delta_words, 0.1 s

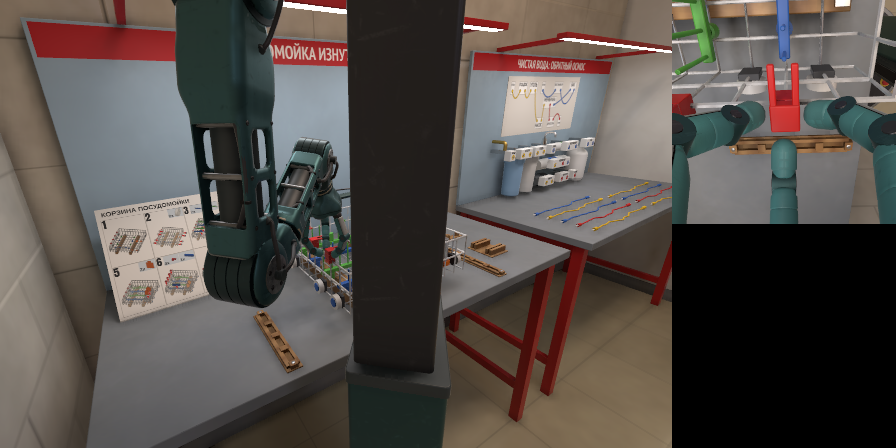R -35 316 694, 4 100 4, -3 4 -100, 26, tips 0 -24 152, 21 12 152, -14 8 149. Base. Camera 505, -1 34 94, 100 4 0

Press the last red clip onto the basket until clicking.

R up 1 open 5t500499500i501500500m494504502 B500500500
